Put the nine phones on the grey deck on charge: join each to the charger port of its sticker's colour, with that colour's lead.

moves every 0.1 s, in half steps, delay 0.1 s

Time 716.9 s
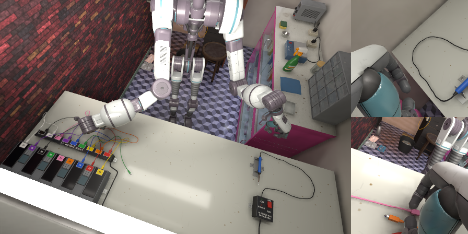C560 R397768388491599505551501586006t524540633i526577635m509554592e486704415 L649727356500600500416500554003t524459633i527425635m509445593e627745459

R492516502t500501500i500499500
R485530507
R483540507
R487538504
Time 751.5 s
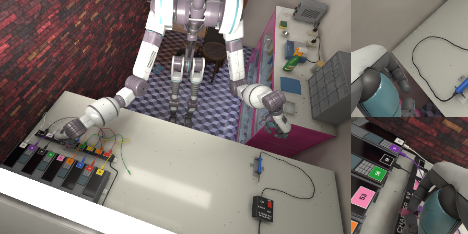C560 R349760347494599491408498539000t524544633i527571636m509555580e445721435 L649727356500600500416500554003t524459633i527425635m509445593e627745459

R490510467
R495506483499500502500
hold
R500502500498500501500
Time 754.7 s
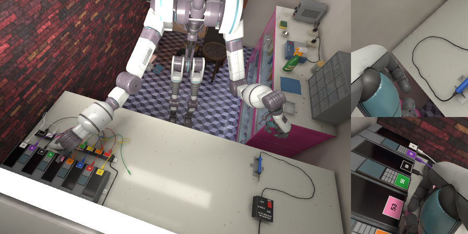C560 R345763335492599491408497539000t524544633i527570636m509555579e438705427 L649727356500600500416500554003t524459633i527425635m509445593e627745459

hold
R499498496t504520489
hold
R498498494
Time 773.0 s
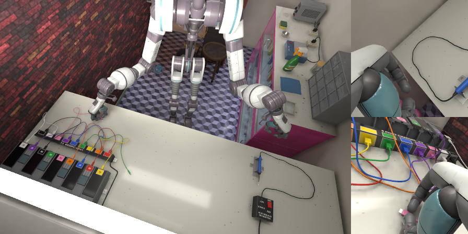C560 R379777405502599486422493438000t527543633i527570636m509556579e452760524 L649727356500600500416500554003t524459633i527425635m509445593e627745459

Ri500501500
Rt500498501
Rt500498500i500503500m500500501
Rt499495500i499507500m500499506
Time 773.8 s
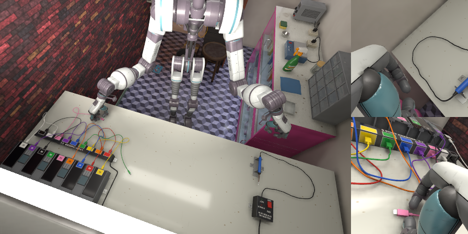C560 R379777405502599486422493438008t525537633i526577635m509554588e452760524 L649727356500600500416500554003t524459633i527425635m509445593e627745459

R497484503
R494470506502500499500
R487464512505502494500
R479466519508502491500
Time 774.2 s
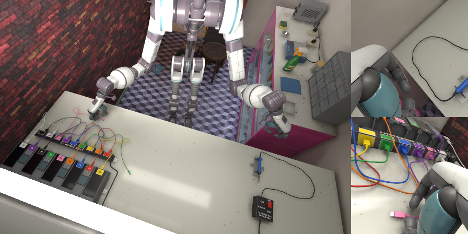C560 R378773406502599487422494438007t524538633i526578635m509554592e449759523 L649727356500600500416500554003t524459633i527425635m509445593e627745459

R479474519508502493500
R482484516507500496500
R490492509503500497500
hold
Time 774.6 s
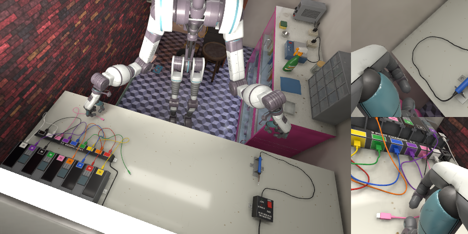C560 R374768410506599492421500438007t524538633i526578635m509554592e444758522 L649727356500600500416500554003t524459633i527425635m509445593e627745459

hold
hold
R510510491499490502500
R519520480495480504500
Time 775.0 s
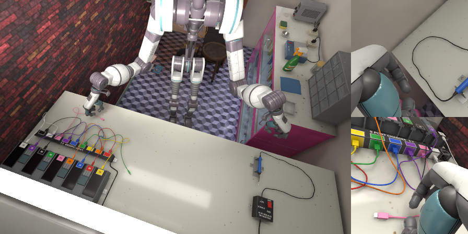C560 R374768410507599492422500438007t524538633i526578635m509554592e444758522 L649727356500600500416500554003t524459633i527425635m509445593e627745459

R524526476493472504500
R524528476492468507500
R519532480493476504500
R512532486496488501500
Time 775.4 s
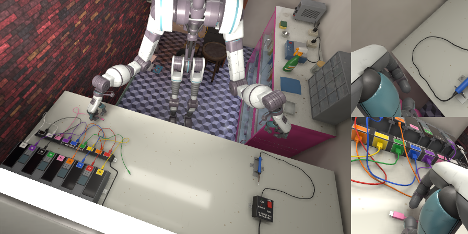C560 R379774405504599489436494423007t524538633i526578635m509554592e443757526 L649727356500600500416500554003t524459633i527425635m509445593e627745459

R506526492
R503520497
hold
R501506502
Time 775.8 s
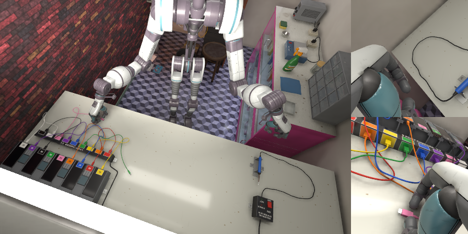C560 R380778403505599488438493422007t524539633i526578635m509554592e444757528 L649727356500600500416500554003t524459633i527425635m509445593e627745459

hold
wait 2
R500506500t500500501i500498500
Rt500503501i500495500
hold
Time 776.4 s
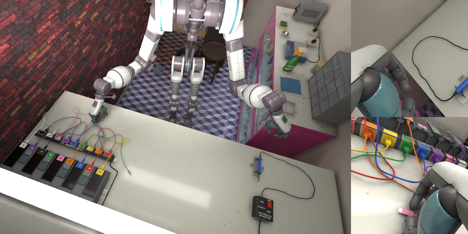C560 R380778404505599488438493422005t524540632i526577635m509554592e444757528 L650728356500600500416500554003t524459633i527425635m509445593e627745459

R499506498t500503501i501495500
Rt500503501i501495500
Ri500495500
Rt500498501i500499500
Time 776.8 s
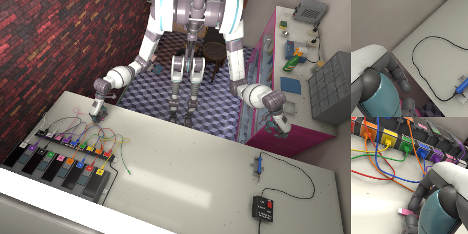C560 R380778404505599488438493422000t524542633i527571636m509554592e444757528 L650727356500600500416500554003t524459633i527425635m509445593e627745459

Rt501502499i501497498m500500499
Rt501507496i501493495m500500496
Rt502511495i502490494
Rm500500496
R500504500i502489495m500500496
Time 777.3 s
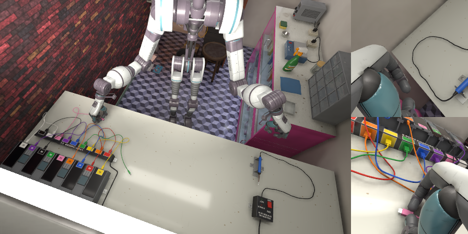C560 R380778403505599488438493422000t524543632i527570635m509554589e444757528 L650727356500600500416500554003t524459633i527425635m509445593e627745459

R500502500t501511496m500500496
R500496500m500500496
R500488500
R500470500m500500496
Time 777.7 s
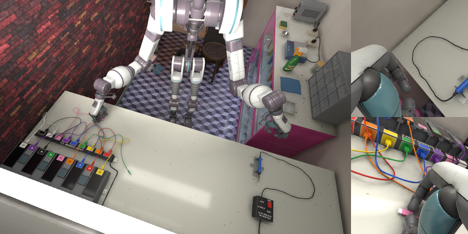C560 R380778403505599488438493422000t524543632i527570636m509554584e444757528 L649727356500600500416500554003t524459633i527425635m509445593e627745459

R500456500
R502468499
R500488500m500501498
hold
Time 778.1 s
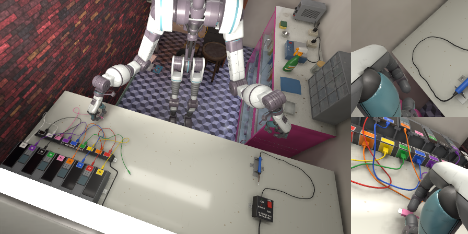C560 R380771403505599488438493422000t524543633i527570636m509554580e442757527 L649727356500600500416500554003t524459633i527425635m509445593e627745459

hold
R500516500
R500530500
R500532500
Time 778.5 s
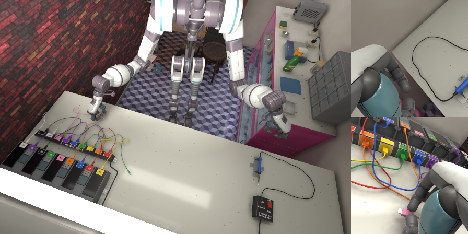C560 R380772403505599488438493422000t524543633i527570636m509555579e442757527 L649727356500600500416500554003t524459633i527425635m509445593e627745459

R500524500
R500516500
R500510500t501508497i502492495
Rt500503499i500497499
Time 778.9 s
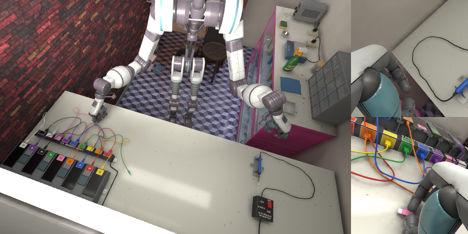C560 R380778403505599488438493422000t524543633i527570636m509555579e444757528 L649727356500600500416500554003t524459633i527425635m509445593e627745459

Rt500499500i500501500
hold
Rt500498500i500501500
Ri500501500
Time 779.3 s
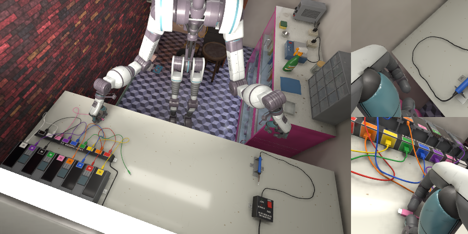C560 R380778403505599488438493422001t524542633i527571636m509555579e444757528 L649727356500600500416500554003t524459633i527425635m509445593e627745459

Rt500497500i499503500
Ri499504500
Rt500499500i499504500m500499503
Rm500500507
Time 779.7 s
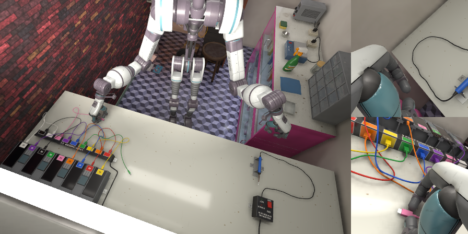C560 R380778403505599488438493422005t524539633i526574636m509555579e444757528 L649727356500600500416500554003t524459633i527425635m509445593e627745459

Rt500501500i500501499m500498509
R500506500m500499509
R498510501m500500506
R499510502m500501504
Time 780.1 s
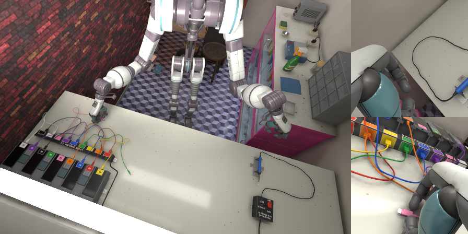C560 R380778403505599488438493422004t524540632i526576635m509553590e444757528 L649727356500600500416500554003t524459633i527425635m509445593e627745459

Rt500501501
Rt500500502
hold
Ri500498500
Rt500503501i501495500
hold
